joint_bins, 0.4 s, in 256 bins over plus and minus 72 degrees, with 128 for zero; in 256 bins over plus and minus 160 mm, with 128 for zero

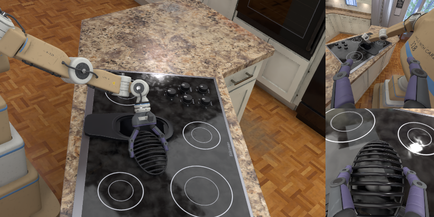R joints 46 19 -24 21 46 -75 157, 397 -616 18, -25 -65 -72, -93 36 0, 120, tips 0 -73 145, 0 63 148. L joints 63 61 -35 132 -50 31 -169, 289 107 413, -3 -94 -35, -98 -4 18, 126, tips 0 75 146, 0 -74 147. Torso joints 666. Camera -307 -1280 1086, 56 50 -66, 75 -65 14

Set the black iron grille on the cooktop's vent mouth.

128 128 128 130 131 127 125 212 128 133 129 128 123 125 128 128 128 128 128 128 128 255 128 128 128 128 128 128 128
